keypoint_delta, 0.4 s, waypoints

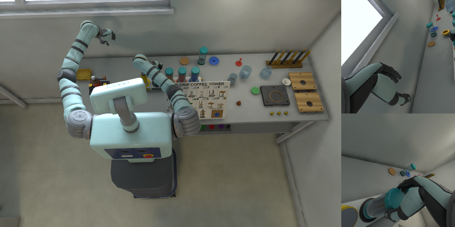R -115 1234 851, 2 100 -4, 80 1 61, 55, tips 12 8 104, 18 75 105, 3 76 105. L -381 1060 949, 0 100 0, -53 0 -85, 40, tips 13 -13 105, 18 -66 105, 4 -65 105. Base. Camera 1419, -1 92 40, 100 1 0

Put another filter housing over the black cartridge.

R499501500489500496511500502t501492500i500506500m500506500 L500500500498500496503500504t500500500i500500501m500500500 B500500500
